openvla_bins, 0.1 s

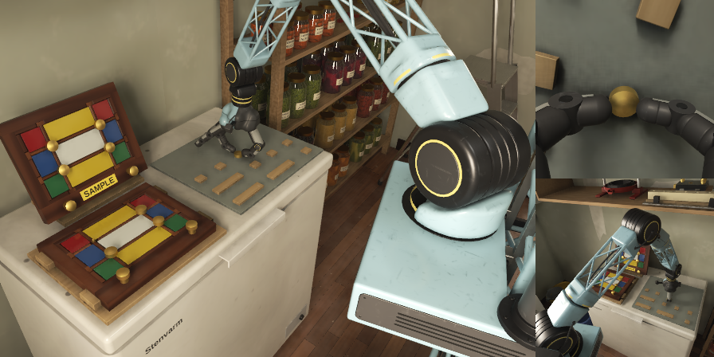R -92 -80 1438, -9 80 60, -92 -29 25, 20, tips 0 -23 158, 30 125 157, 0 20 160, -30 124 157. Base. Camera 1649, 4 -81 -58

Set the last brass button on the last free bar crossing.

128 127 127 128 128 128 31 128 129 127 128 127 129 128 126 127 128 127 129 128 128 128
